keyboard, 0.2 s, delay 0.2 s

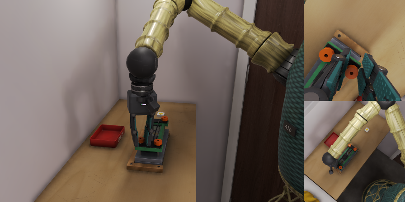R -28 378 725, -1 100 0, -98 -1 -20, 25. Camera 1364, 0 34 94, 100 -1 0

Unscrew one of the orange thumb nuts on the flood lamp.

> x3
